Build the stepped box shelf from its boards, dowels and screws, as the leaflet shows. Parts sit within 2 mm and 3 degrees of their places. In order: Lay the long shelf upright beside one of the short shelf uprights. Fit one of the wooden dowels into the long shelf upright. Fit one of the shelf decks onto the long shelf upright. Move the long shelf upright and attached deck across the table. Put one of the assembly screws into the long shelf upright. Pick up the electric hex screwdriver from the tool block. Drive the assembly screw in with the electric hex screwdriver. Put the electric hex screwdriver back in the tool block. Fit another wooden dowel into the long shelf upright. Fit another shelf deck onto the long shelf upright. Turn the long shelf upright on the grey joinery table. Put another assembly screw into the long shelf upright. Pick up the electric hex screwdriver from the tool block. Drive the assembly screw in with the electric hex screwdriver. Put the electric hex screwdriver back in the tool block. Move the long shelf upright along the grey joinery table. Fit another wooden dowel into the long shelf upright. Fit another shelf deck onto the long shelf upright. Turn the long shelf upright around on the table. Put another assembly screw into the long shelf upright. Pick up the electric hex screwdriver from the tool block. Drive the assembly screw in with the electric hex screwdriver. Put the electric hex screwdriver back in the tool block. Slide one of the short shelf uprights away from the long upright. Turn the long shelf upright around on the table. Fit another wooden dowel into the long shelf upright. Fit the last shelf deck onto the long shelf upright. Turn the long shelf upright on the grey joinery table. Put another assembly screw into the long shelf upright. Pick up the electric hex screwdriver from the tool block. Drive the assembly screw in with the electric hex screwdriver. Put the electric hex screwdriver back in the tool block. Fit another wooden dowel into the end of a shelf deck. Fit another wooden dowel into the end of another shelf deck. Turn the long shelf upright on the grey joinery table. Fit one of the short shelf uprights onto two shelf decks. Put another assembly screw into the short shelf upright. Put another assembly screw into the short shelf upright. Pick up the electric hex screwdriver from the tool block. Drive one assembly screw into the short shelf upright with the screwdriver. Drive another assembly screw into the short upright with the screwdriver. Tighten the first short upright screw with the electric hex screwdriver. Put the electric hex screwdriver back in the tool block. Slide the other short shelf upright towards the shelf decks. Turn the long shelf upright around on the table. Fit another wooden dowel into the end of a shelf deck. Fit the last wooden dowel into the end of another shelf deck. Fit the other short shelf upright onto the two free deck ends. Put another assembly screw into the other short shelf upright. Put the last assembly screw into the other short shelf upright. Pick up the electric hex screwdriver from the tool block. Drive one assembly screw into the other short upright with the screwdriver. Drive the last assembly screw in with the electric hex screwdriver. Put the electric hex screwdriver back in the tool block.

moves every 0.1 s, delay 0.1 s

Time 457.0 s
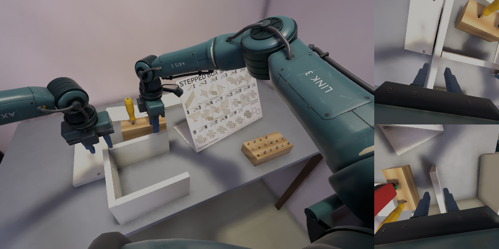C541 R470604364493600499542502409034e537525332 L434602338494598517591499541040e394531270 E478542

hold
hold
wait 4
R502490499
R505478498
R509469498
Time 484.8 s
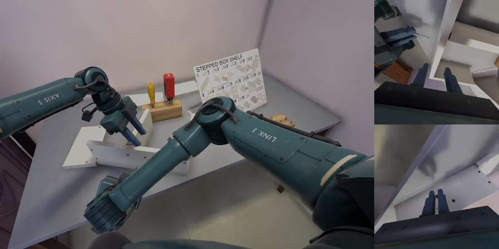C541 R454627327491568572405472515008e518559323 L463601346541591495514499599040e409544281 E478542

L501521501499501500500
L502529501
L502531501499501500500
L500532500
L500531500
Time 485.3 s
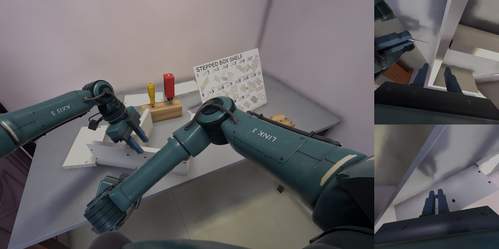C541 R454627327491568572405472515008e518559323 L464612347541591493515501599040e413550282 E478542

L500527500
L500521500
L500512500
hold
hold
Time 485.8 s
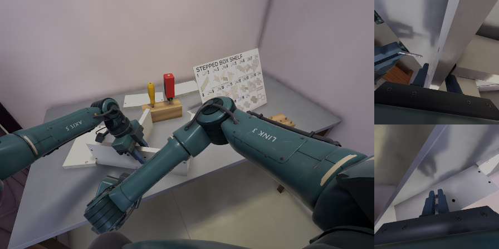C541 R454627327491568572405472515008e518559323 L464624347541591493516501599040e416556282 E478542

hold
L500500501500500500460
hold
L500500500
hold
hold
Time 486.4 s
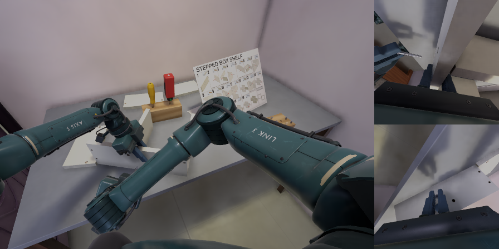C541 R454627327491568572405472515008e518559323 L464625347541591493516501599018e416557282 E478542

hold
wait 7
R491496504501500499500
R483492509
R479491511
R481492511
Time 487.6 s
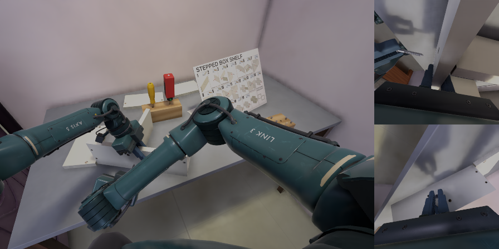C541 R450625328492568573405473515008e516558322 L464625347541591493516501599018e416557282 E478542

R487494511
R494496512
R499498511
R501500509
R501500505
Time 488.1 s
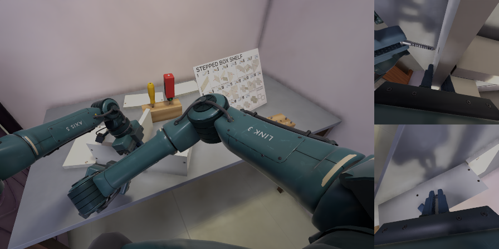C541 R445623334492568573405473515008e513556321 L464625347541591493516501599018e416557282 E478542

hold
R500500500
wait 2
R501500502
R501500505 L500499499
R501500506 L500499499500499500500
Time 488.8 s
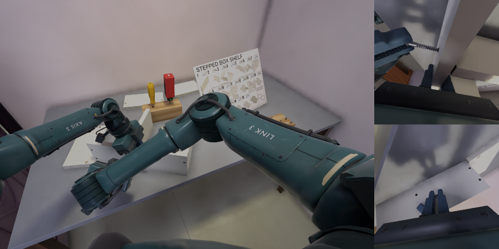C541 R445623336492568573405473515008e514556322 L464625347541591493516501599018e416557282 E478542

R501500506
R501500508 L500499498
R502500510
R501500509501500500500
R501500506 L499499499499499500500
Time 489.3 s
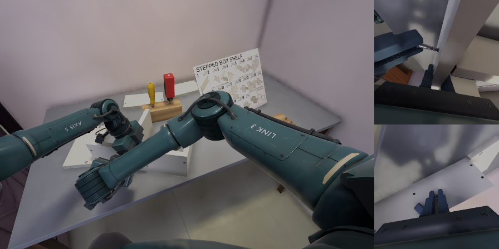C541 R445623339492568573405473515008e515556322 L464625346541591493515501599018e415556282 E478542

hold
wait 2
R501499502
hold
R501500504
hold
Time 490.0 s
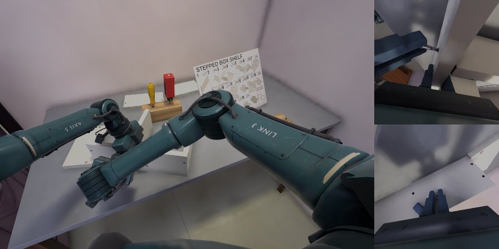C541 R445623341491568573405473514008e516555323 L463625346541591493515501599018e415556282 E478542

R501500505
hold
R501500505
hold
hold
R501500503 L500499500500499500500
R501500502500501500515 L501499501500500500522
R501500501
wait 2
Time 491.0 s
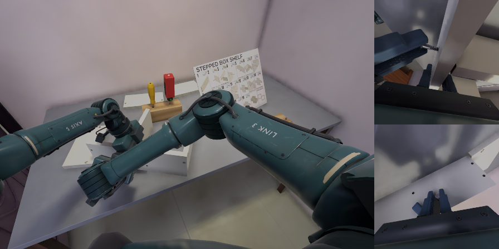C541 R446623341492568573405473515019e516555323 L464624347541591493516501599028e416556282 E478542

hold
hold
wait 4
R500499499 L500498500
R499496492 L500488500
R497492485 L500474500
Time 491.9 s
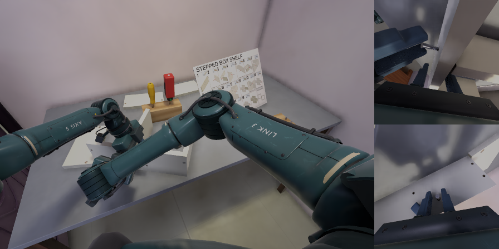C541 R446623341492568573405473515023e516555323 L464624347541591493515501599040e416556282 E478542

R496486482 L500462500
R497481483 L500456500
R498481486 L499462499
R498484490 L500472499
R499491495 L500486500
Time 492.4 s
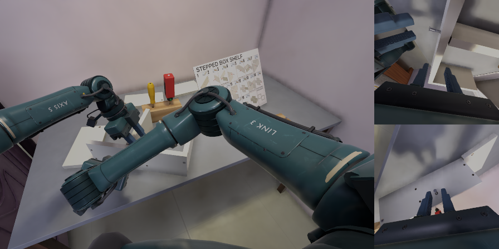C541 R444615333492568573405473515023e513552322 L463606347541591494515500599040e411547282 E478542

R500497499 L500495500
hold
hold
hold
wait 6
R503492495497503505500
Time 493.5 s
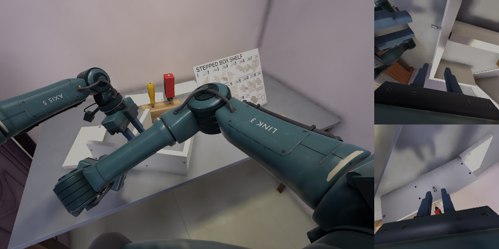C541 R444613331492568573405473515023e513551322 L463602347541591493515501599040e411545282 E478542

R507483490492506511500
R510476485488509517500e526500513
R512473482486511521500
R513473481485511522500
R512475480484511522500
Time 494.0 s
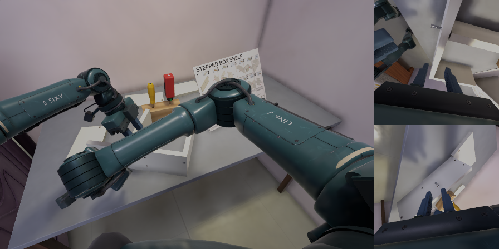C541 R448603325484576563416456532023e523551327 L463602347541591493515501599040e411545282 E478542

R512477480484512522500
R512479480484512523500
R512482481484512522500
R511485482485511521500
R509490485489509517500
